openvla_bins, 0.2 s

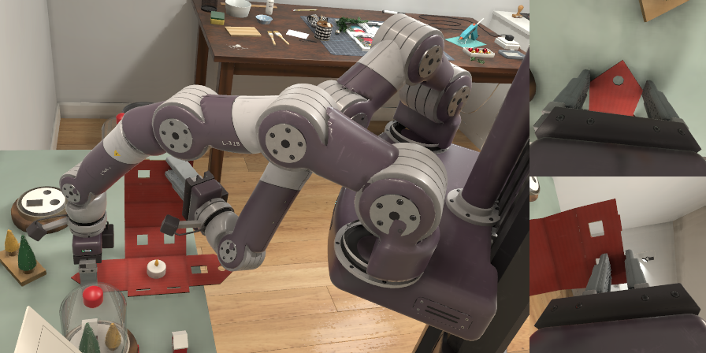R -170 -16 974, -59 -63 51, 18 -71 -68, 27. L -345 191 1019, -15 81 57, -22 -59 77, 86. Base. Camera 800, 15 -81 -57

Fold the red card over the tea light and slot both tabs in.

120 116 154 109 128 122 1 128 128 128 128 128 128 205 128 128 128
